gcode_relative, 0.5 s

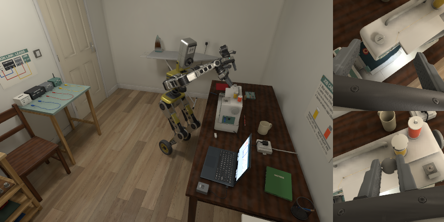R 557 -4 397, 66 21 -72, 31 -95 0, 24. L 451 189 427, 62 -19 -77, -29 -96 0, 84. Base. Camera 1174 -1342 1090, -59 57 -57, 71 71 -3

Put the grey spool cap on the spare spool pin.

T1 G91 G1 X94.8 Y-28.4 Z-12.3 A-0.2 B0.0 C-4.0 S0.0
